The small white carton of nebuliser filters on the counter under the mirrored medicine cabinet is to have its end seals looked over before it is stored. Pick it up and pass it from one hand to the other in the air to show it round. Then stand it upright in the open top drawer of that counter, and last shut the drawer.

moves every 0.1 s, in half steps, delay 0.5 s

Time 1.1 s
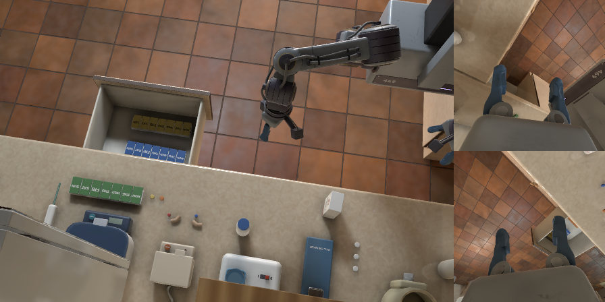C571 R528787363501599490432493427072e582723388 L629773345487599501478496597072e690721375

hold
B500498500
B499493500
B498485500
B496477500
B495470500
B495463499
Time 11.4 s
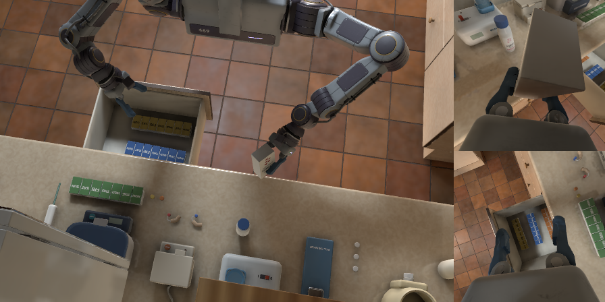C571 R437794384558578474475486404072e436722436 L516815347437550441445525580035e597755402

R576498483477478484500e493514479 L406504553491548488500
R554498489483486489500 L432504539492538491500
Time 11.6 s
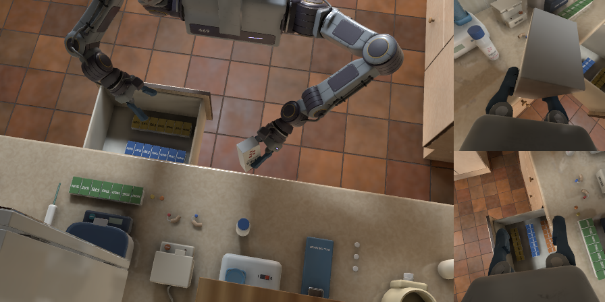C571 R445794381565571474483480403072e434723435 L506815352431551448457529586035e590753398

R533498493491492493500 L458502525495528494500
R515500497495496496500
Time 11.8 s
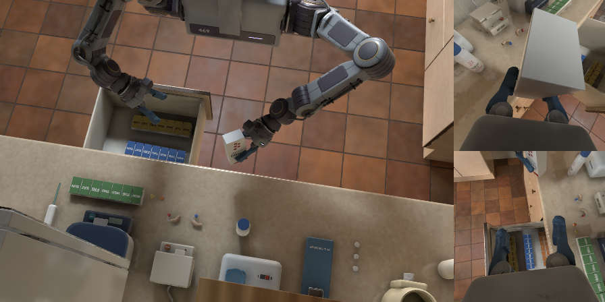C571 R454794379572565475491472404072e433724433 L496815358426552456470533589035e583752394

L489500507
L496500502
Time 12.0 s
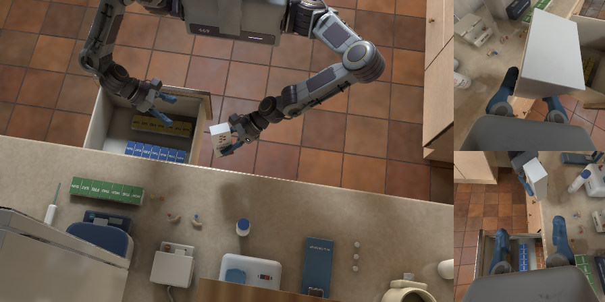C571 R461794377577559476497465406072e432725431 L487816362423553465484537591035e577751392

hold
hold
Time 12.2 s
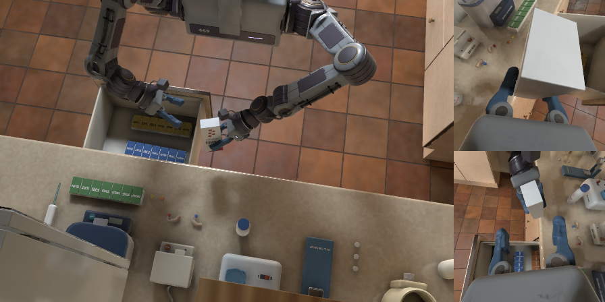C571 R465794376580556476500461408072e432726430 L482816365421554472495539592035e573750391

R507504498
R514508495
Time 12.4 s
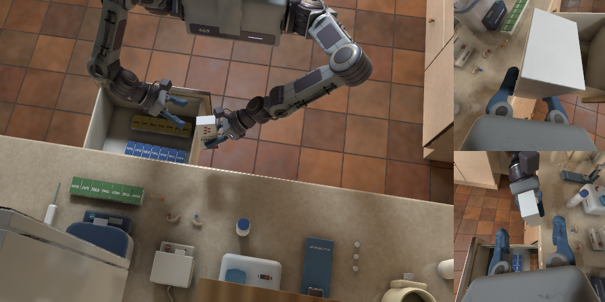C571 R466794376580555477500460408072e432726430 L480816366420555475499540592035e572750391

R529520492
R543530487
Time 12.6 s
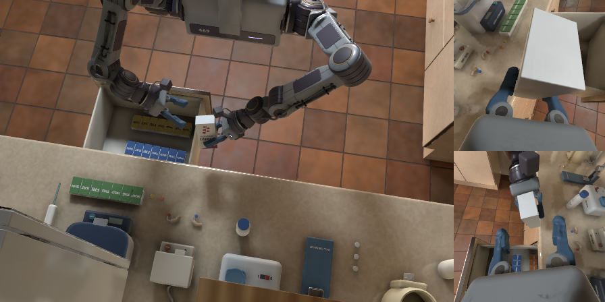C571 R466794376580555477501460408072e432726430 L480816367420555476499540592035e572750391

R555540484
R559542482
R555538484498500499500
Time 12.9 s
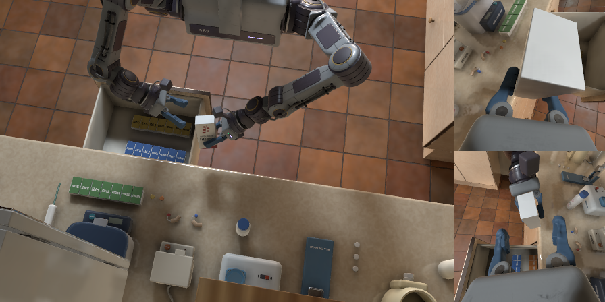C571 R467794376580555477501460408072e433727429 L480816367420555476499540592035e572750391

R544530489498500499460
R531520493500500500460
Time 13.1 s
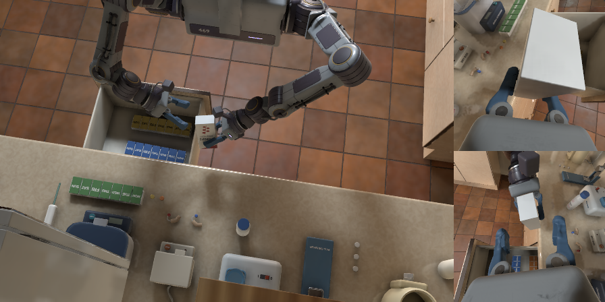C571 R469796375581555477501460408072e434727428 L480816367420555476499540592035e572750391

R518512496500500500460
hold
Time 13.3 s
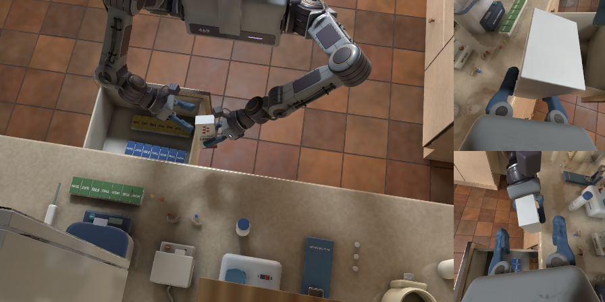C571 R474799374581555477501460408072e436729425 L480816367420555476499540592035e572750391

R504502498500500500460
R501500498500500500460
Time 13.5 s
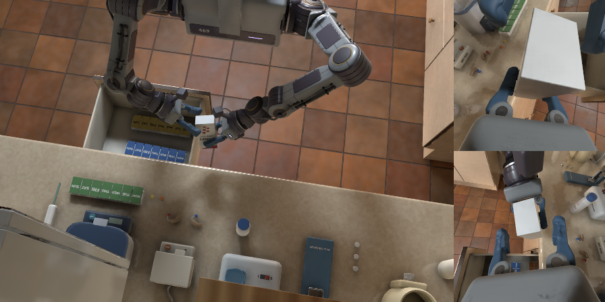C571 R478802372581554477501460408072e438731423 L480816367420555476499540592035e572750391

R500500500500500500460
R500500500500500500461
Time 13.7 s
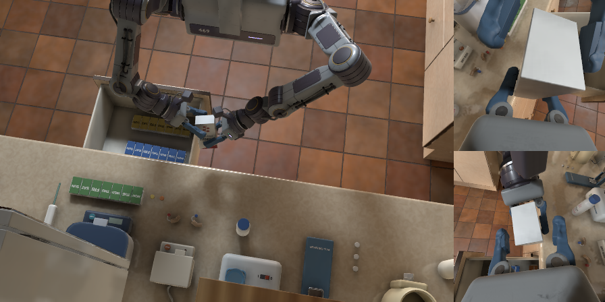C571 R481804372581554477501460408068e439731422 L480816367420555476499540592035e572750391

hold
hold
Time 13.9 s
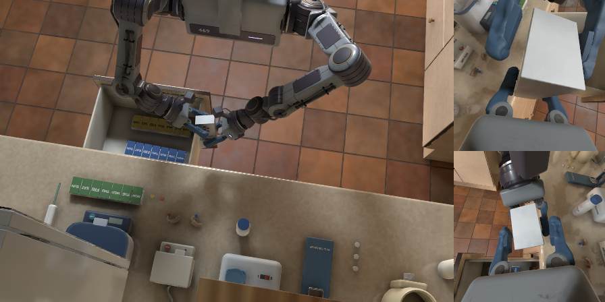C571 R481804372581554477501460408052e440731421 L480816367420555476499540592035e572750391

hold
hold
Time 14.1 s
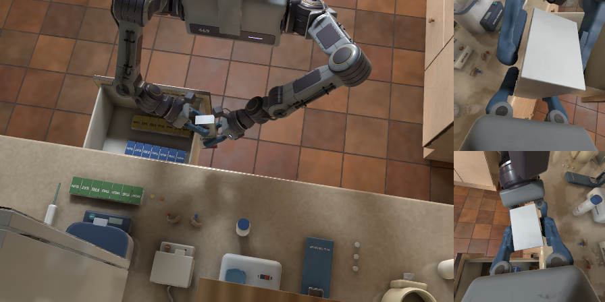C571 R481804372581554477501460408036e440732421 L480816367420555476499540592035e572750391

L500500500500500500537
hold
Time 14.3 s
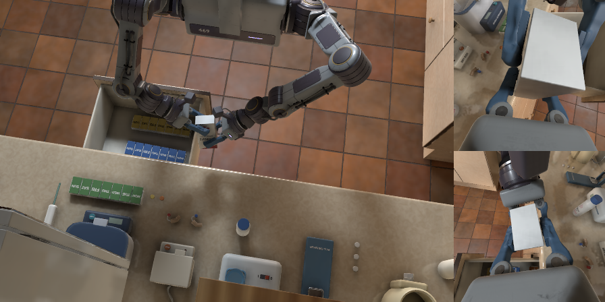C571 R481804372581554477501460408035e440732421 L480816367420555476499540592035e572750391

hold
hold
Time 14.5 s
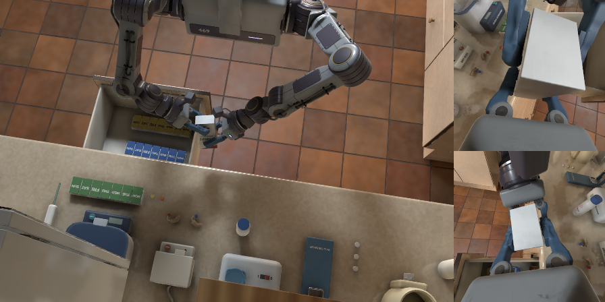C571 R481804372581554477501460408035e440732421 L480816367420555476499540592035e572750391

hold
hold
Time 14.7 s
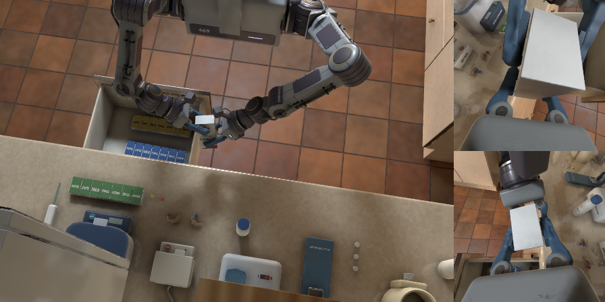C571 R481804372581554477501460408034e440732421 L480816367420555476499540592035e572750391

R500500500
hold
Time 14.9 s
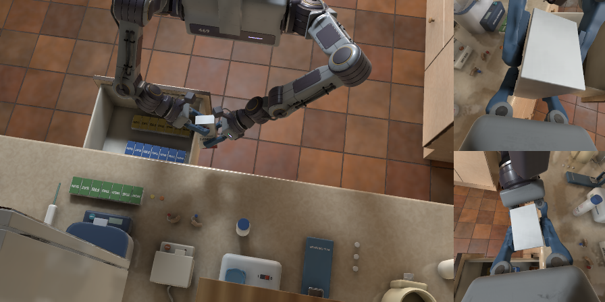C571 R481804372581554477501460408034e440732421 L480816367420555476499540592039e572750391

hold
hold
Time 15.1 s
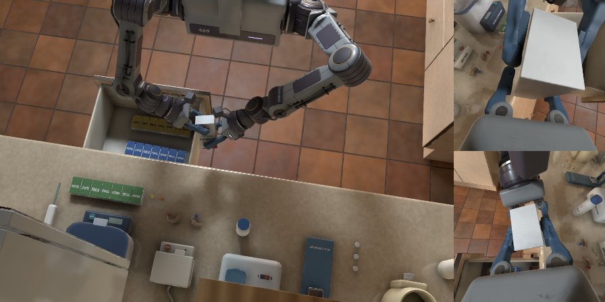C571 R481804372581554477501460408034e440732421 L480816367420555476499540592055e572750391

L507500501
L519498502
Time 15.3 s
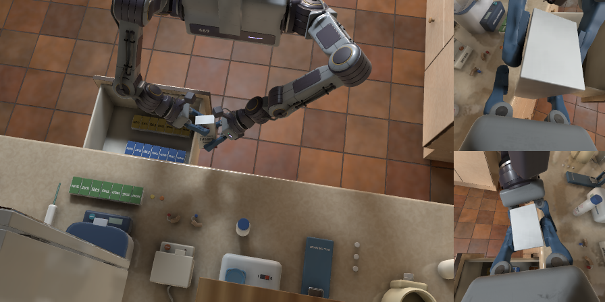C571 R481804372581554477501460408034e440732421 L480816367420555476499540592069e572750391

R490502500 L541508506
R472504501 L569524513
R444514504506502499500 L579552526
R413530511510504500500 L575582540
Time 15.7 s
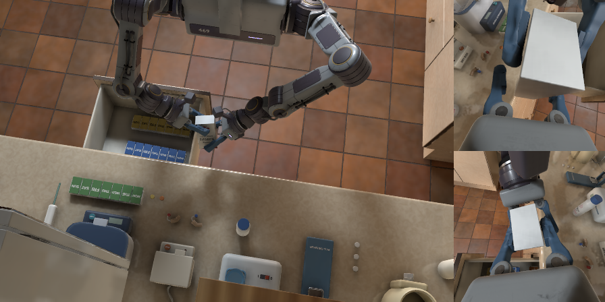C571 R481804372581554477501460408034e440732421 L480816367420555476499540592072e572750391

R399554523519508502500 L558606552
R396576536525510504500 L542618563502498501500
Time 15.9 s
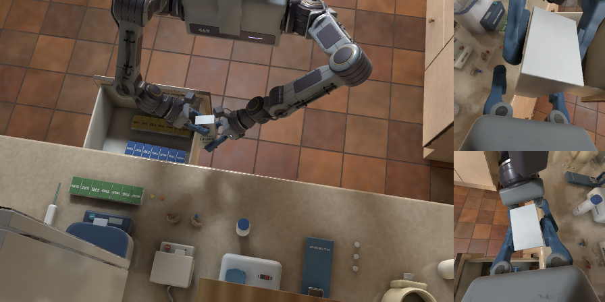C571 R481804372581554477501460408034e440732421 L481816367420555476499540592072e573750391

R410596547532514504500e457546474 L531622572503492502460
R430612555538516504500e466554466 L522622576506488502460
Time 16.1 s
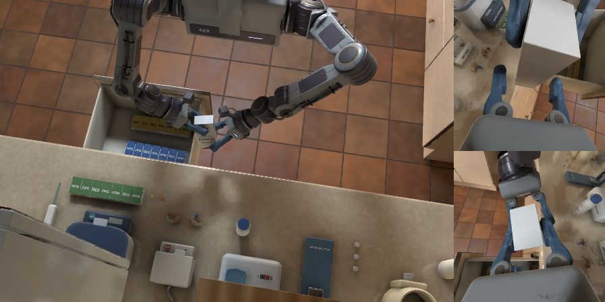C571 R479805372581554477501460408034e437732421 L487818368420555475499540592072e580752393

R449624556538516504500e473566459 L518620582508482503460
R464632556538516504500 L512616585509474505460
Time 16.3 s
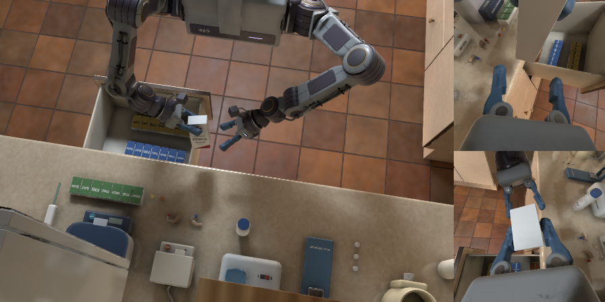C571 R474806372581554477500462408034e435733421 L492823370420555475499540592072e583755393

R475636552532514504500 L506612590511468506460
R486640547528512504500 L501608597514462508460
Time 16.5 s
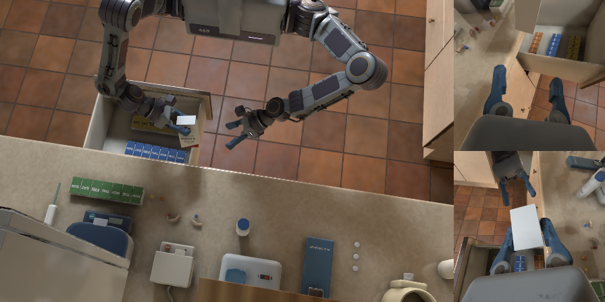C571 R463813376579557479497469405034e428737419 L496834376420554475499540592072e586766390

R492640539519508502500 L496602600515458509460
R497642533 L492598608515454509500
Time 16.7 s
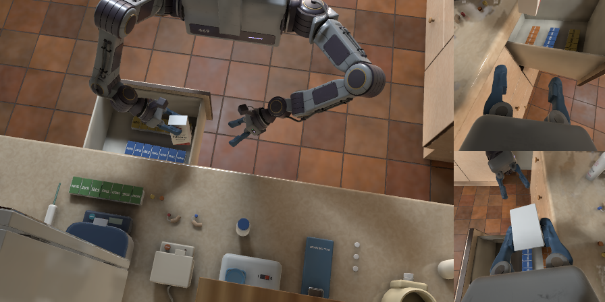C571 R458823380578559481492479402034e425742416 L498844382420554473495538592062e586776389

R499638524506502502500 L486588613517454511500e450688623
R499634517 L478578620518452509500e455672660
